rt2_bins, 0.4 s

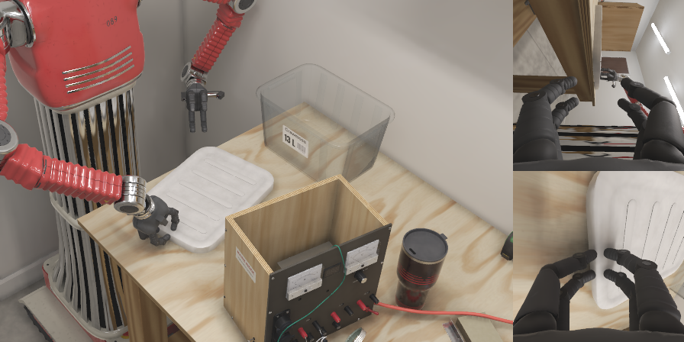R 449 -60 926, -12 45 -88, -23 85 47, 9, tips 18 -9 141, 18 16 146, -18 15 145, -18 -12 144. L 126 309 917, 82 -57 0, 0 0 100, 63, tips 18 40 146, 18 -39 147, -18 -40 147, -18 40 147. Camera 1563 -811 2309, -54 52 -66, 67 75 4

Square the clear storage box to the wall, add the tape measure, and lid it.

0 132 161 128 128 128 175 255 128 128 128 128 128 128 128 128 128 128 128 128 128 128 128 128 128 128 126 128 128 128 128 128 128 128 128 128 128 128 128
